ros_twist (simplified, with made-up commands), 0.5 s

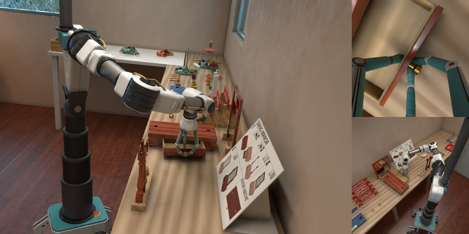R 426 -366 39, 6 13 -99, -36 -92 -14, 7, tips 0 -18 199, 5 4 198, -4 4 198. Base. Camera -259 -1526 784, 43 81 -39, 90 -43 9

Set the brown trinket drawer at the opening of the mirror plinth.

twist: {linear: {x: 0.003, y: 0.022, z: -0.004}, angular: {x: 0.03, y: -0.02, z: -0.05}}
gripper: {position: 0.013}
thumb: {thumb_x: 0.000, thumb_y: 0.000, thumb_z: 0.000}
index: {index_x: 0.000, index_y: 0.000, index_z: 0.000}
middle: {middle_x: 0.000, middle_y: 0.000, middle_z: 0.000}
cmd_vel: {linear: {x: 0.000, y: 0.000}, angular: {z: 0.000}}
